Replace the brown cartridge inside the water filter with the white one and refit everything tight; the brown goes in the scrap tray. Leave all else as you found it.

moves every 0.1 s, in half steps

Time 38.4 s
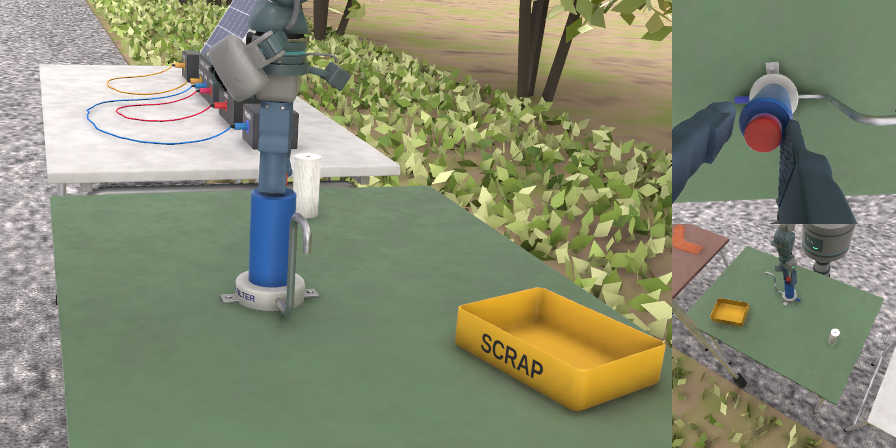C518 R483575520500600500488500401047e423439501

R479498500500604500500
R477498508498618499500
R480498512498622499500
R484496517500622500500
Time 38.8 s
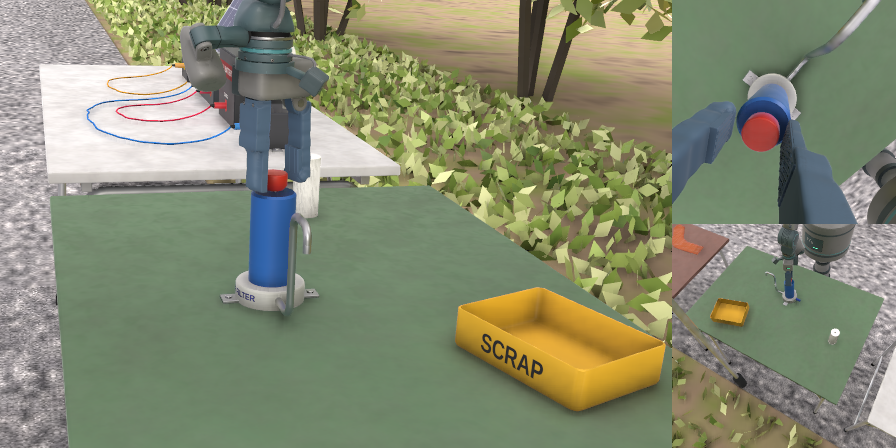C518 R479575522500600500417500444047e421437502

R488498518500622500500
R494498519500622500500
R498498521500622500500
R503496520500622500500
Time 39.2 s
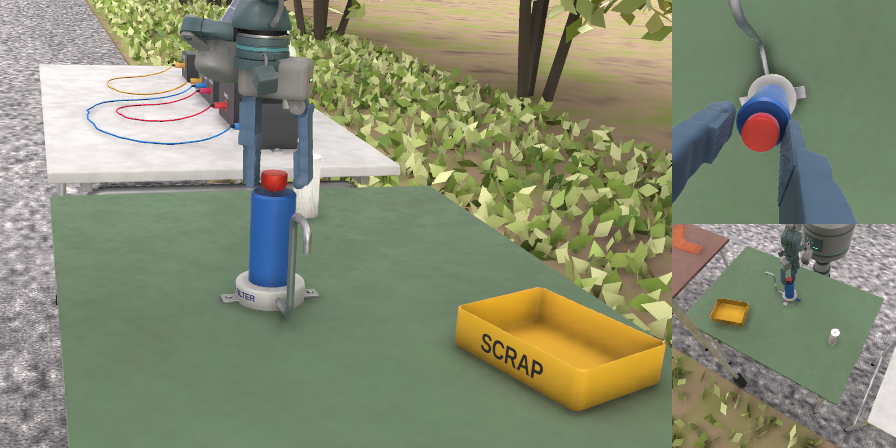C518 R479575527500600500404500528047e421438504

R507496520500622500500
R512498516500622500500
R516498513500622500500
R519498508498622499500
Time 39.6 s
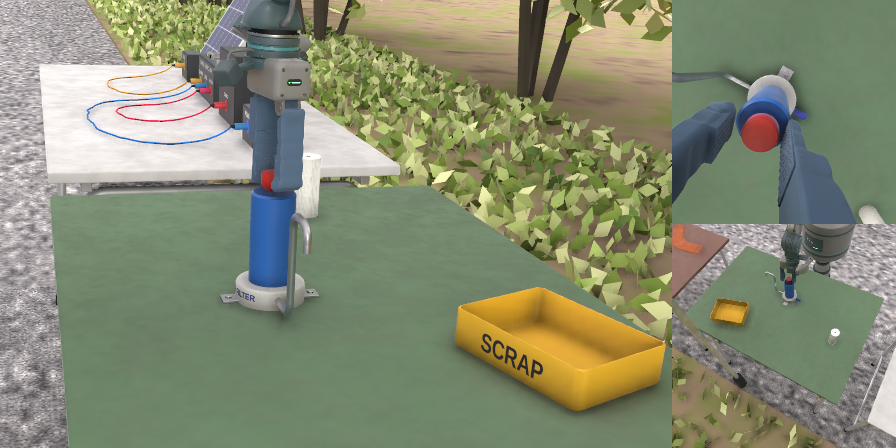C518 R482575530499600500462500592047e422439506

R520496504498622499500
R519496499499622497500
R520498493499622497500
R517498489500622500500
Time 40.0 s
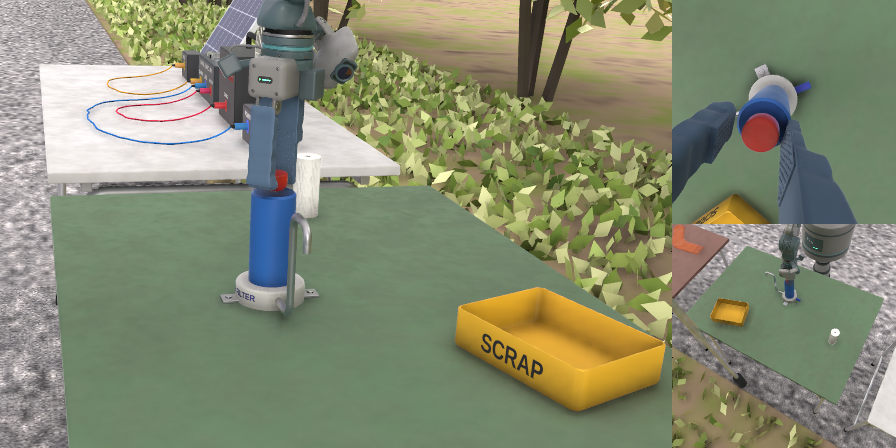C518 R486575530500600500537500593047e424441506

R517498484500622500500
R513498480498622499500
R510496478498622499500
R502496479498622499500
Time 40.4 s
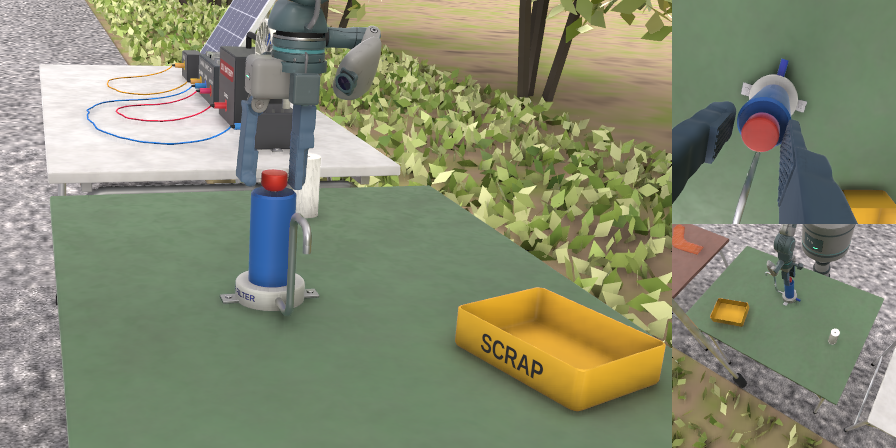C518 R489575526500600500598500518047e426442504

R499496477498622499500
R494498477498622499500
R489498478498622499500
R483498484498610499500
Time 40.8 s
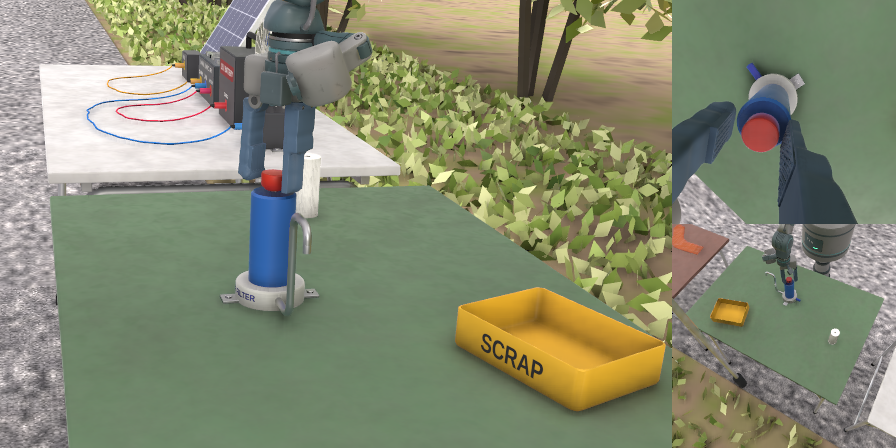C518 R488575522500600500583500444047e425441502

R481498492500592500474
R485498499500560500500
R493496501500526500500
R497496501499506502500
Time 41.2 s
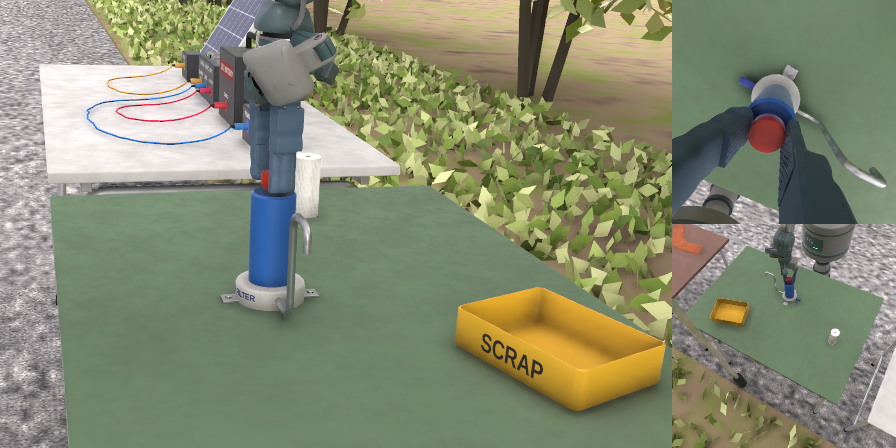C518 R486576521500600500549500413031e424440502

hold
R502496501500480500500
R505496503502450501500
R507496508502418501500
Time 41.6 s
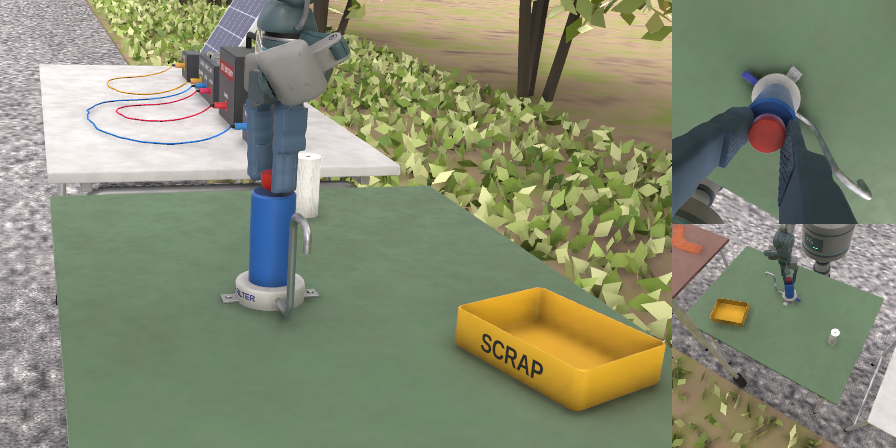C518 R486576522500600499562500422031e425440502

R508496511503394499500
R506496515503382499500
R503496515502378501500
R499494515504378502500
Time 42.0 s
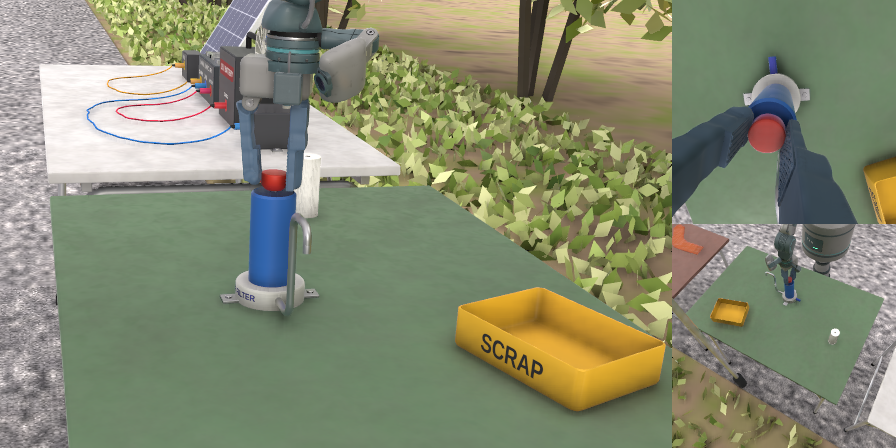C518 R488575524501600499600499492031e425441504

R496494516504378502500
R491494516502378501500
R488494514502378501500
R485494510501378503500
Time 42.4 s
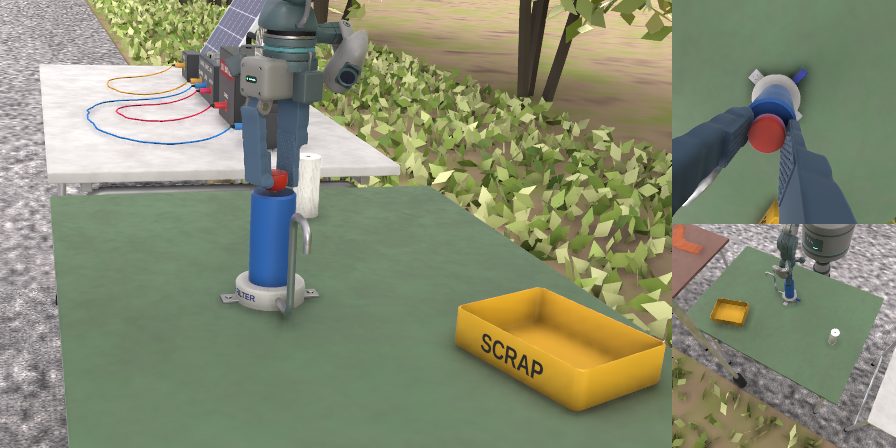C518 R486575528501600500561500580031e424441505

R483494507501380503500
R480494503501380503500
R479494500501378503500
R480494496501378503500
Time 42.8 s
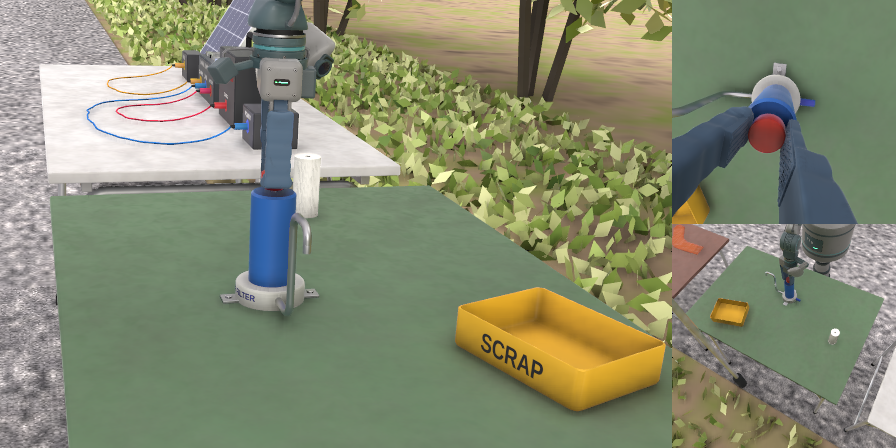C518 R483575529501600500477500597031e423440506

R481494492501378503500
R483492489501378503500
R485492485501378503500
R489494483501378503500
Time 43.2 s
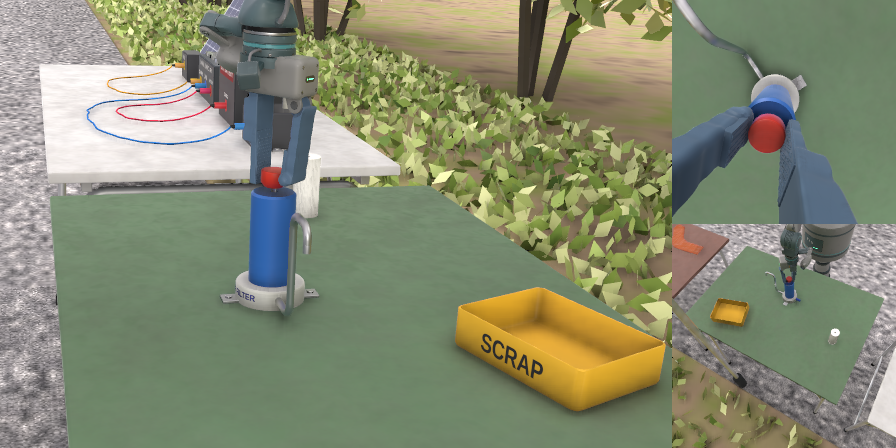C518 R480575527500600500410500543031e421438505

R493498483500378500500
R498498483500378500500
R501496482500378500500
R505496482500378500500
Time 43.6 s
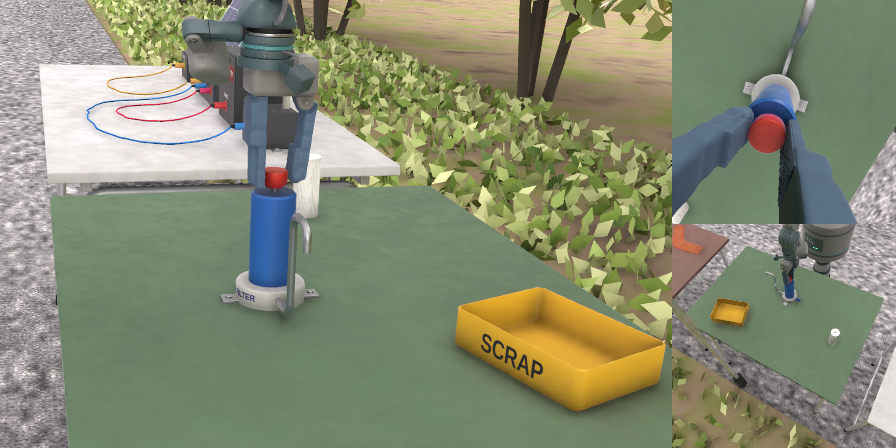C518 R480575523500600500409500458031e421437503

R507496483500380500500
R509498487500380500500
R512498491500378500500
R513496493500390500500
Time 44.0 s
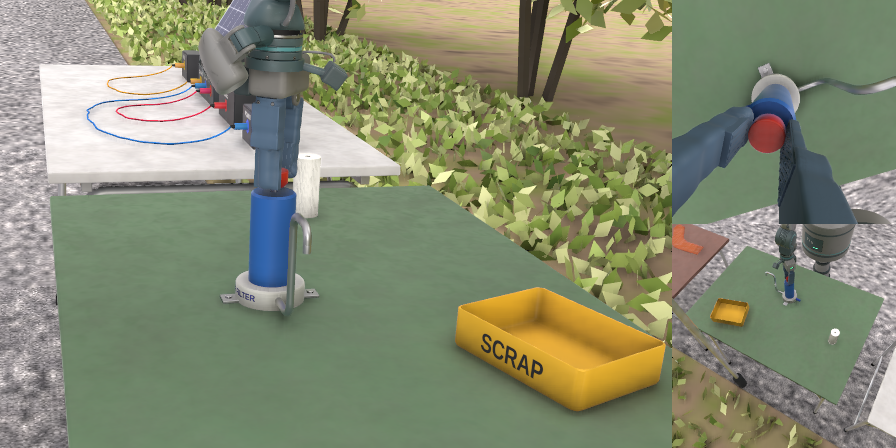C518 R483575521500600500475500403031e422438502

R511496497500408500500
R505496498500440500500
R503498499501472498500
hold
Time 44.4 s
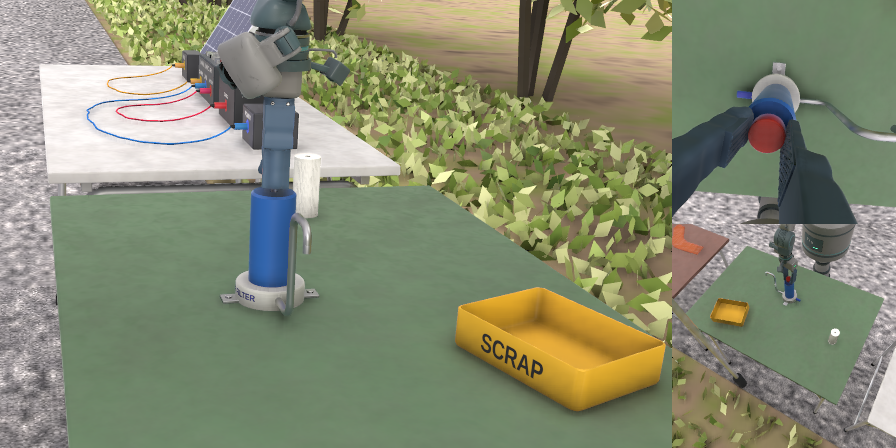C518 R484574521500600500511500401031e423439501

hold
R498494499
R498482499
R500468500500504500500
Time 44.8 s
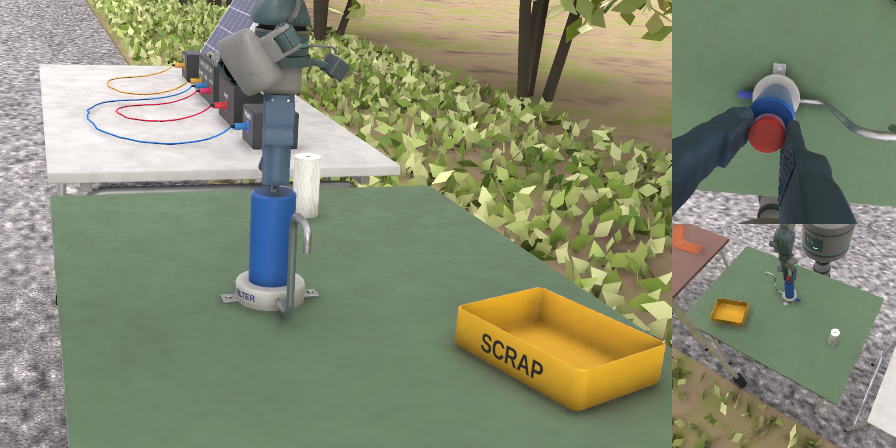C518 R484572521500600500510500401031e422438501

R510468507500520500500
R522480519500540500500
R535504528499560502500
R541522534500574500500
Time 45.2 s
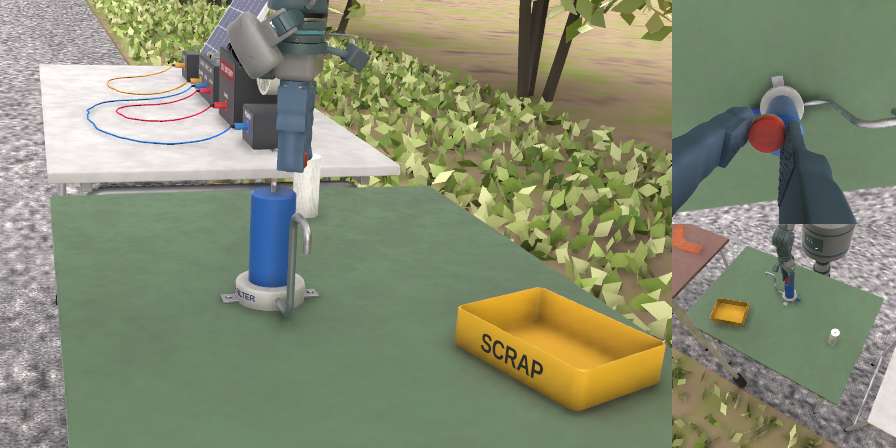C518 R489570525500600500484500401031e423439503

R539534533500580500500
R537538532501582498500
R536542531501582498500
R535544528499582497500
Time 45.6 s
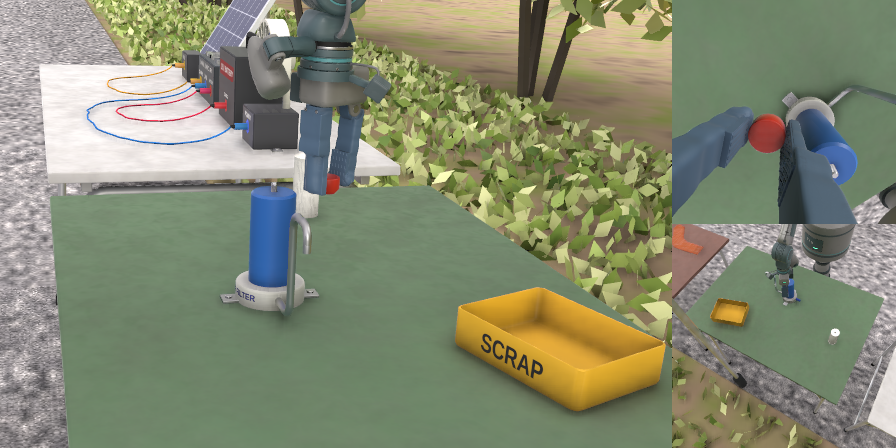C518 R498580533499600500426499432031e431449508

R535546528498582499500
R535546528501584498500
R533546527501584498500
R533544527501582498500
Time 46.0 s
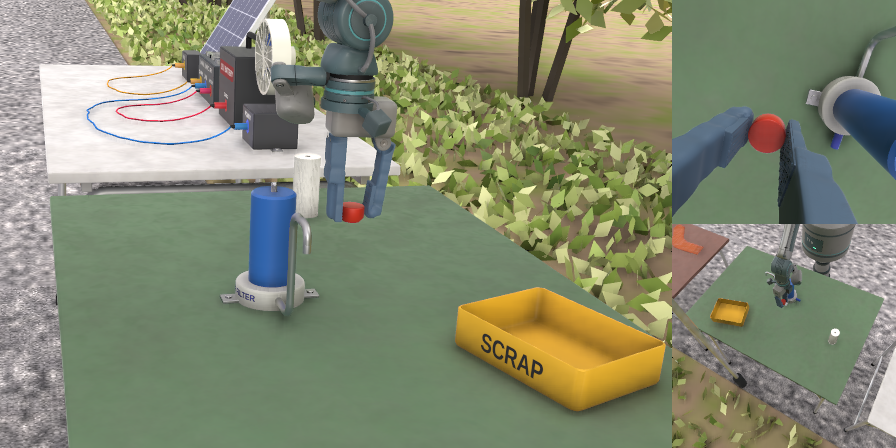C518 R506590539499600500401499486031e438460512

R533546527501582498500
R533552527499580497500
R529564522499568497500
R520572518501552498500
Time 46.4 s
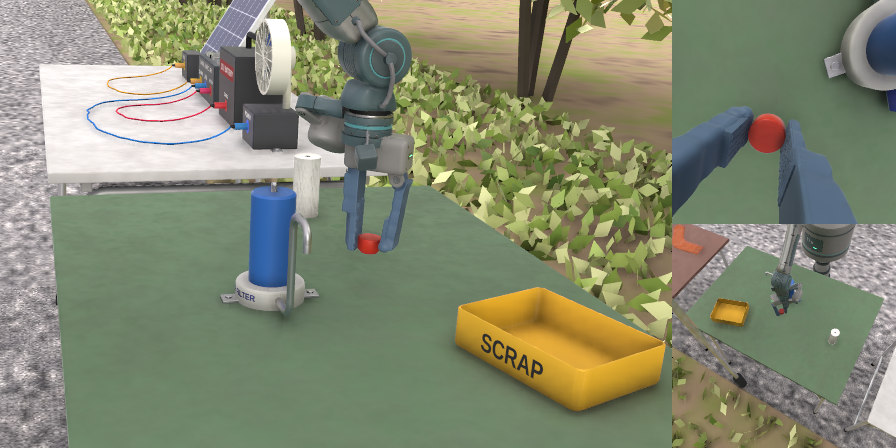C518 R513603544499600499408500538031e444474516

R511560508501530498500
R502542501
R499522497
R497514496
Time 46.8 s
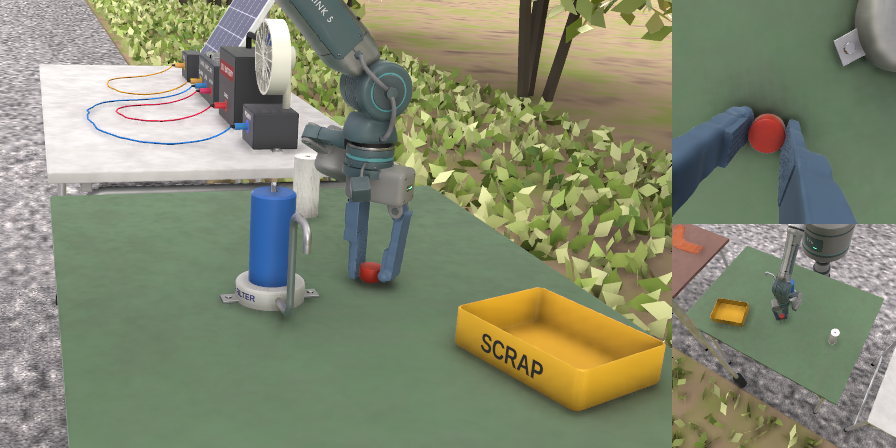C518 R514611545500600500411500546031e447483518

R499504497
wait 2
R498498499
R498496499502500501521
R496494498
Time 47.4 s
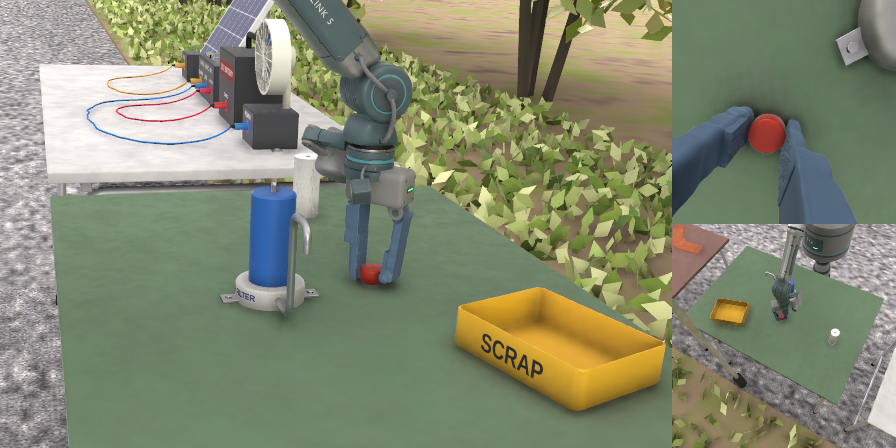C518 R514612545500600500411500546031e447483518

R497494496500500500500
hold
R498496499
R493486501
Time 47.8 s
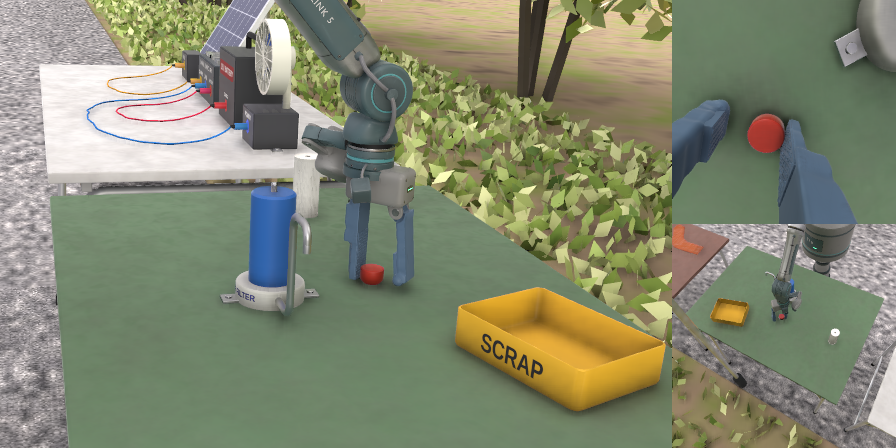C518 R514612545500600500411500546052e447483518

R487470502
R483440498503504495500
R479414493505510491528
R469398486509520484500
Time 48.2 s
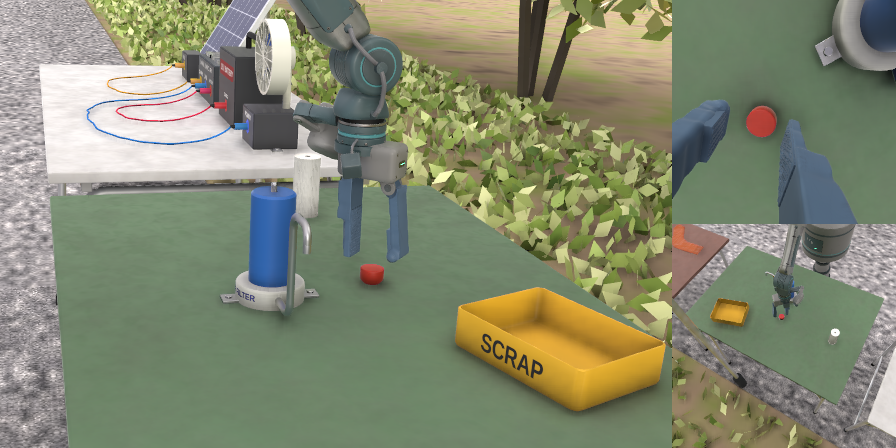C518 R511601545503600501413502549052e443471516

R458400482510528481500
R451400478513532480500
R450400480514532478500
R446404478517532477500
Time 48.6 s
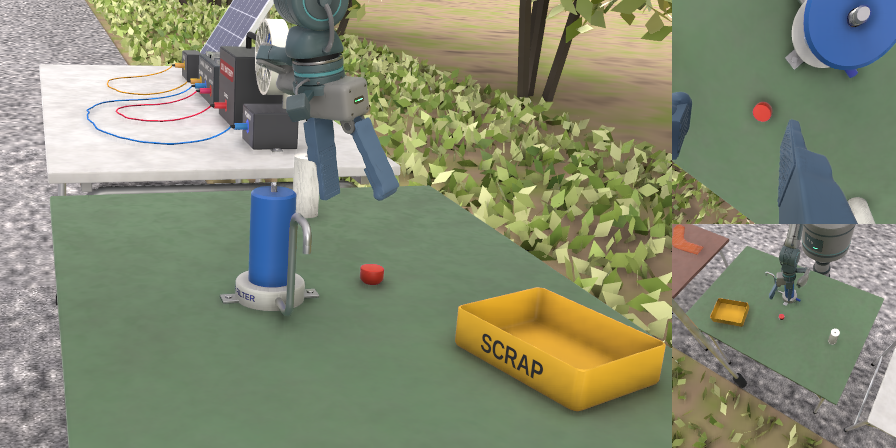C518 R502580541520598508427509567080e428447510

R438416476521534477500
R424444468523536478500
R413476464526536478500
R413506464524530481500
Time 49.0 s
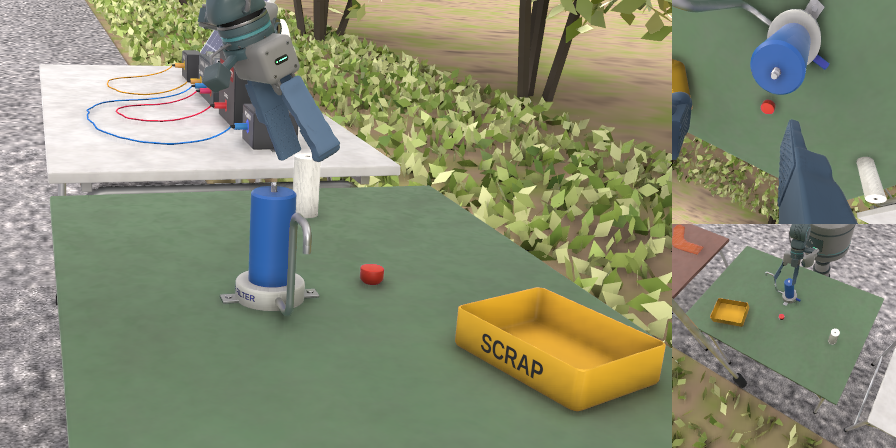C518 R486567535539590517448507585080e411430503

R422524467520524484500
R443524479515516490500
R464516487510510494500
R483506493
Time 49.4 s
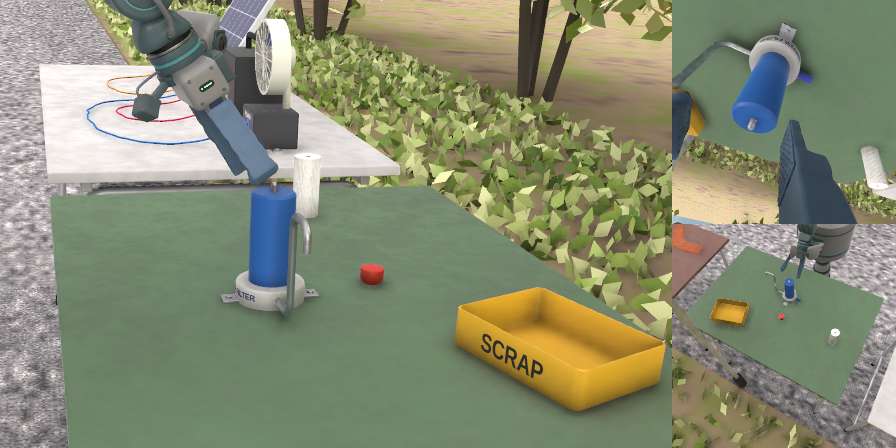C518 R475571531549584521459501591080e409429503

hold
R498498499500500500500
hold
hold
R506510501
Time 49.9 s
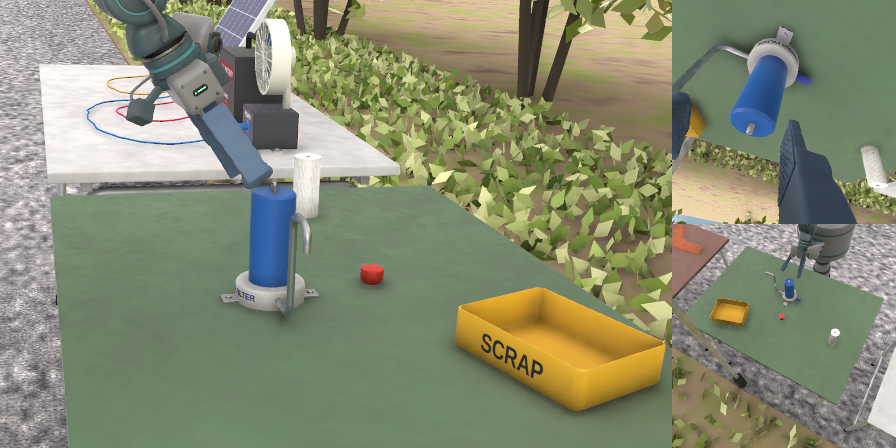C518 R474572530550584522460500592080e409429503

R518526505
R531546510
R538556514500502500500
R535552512
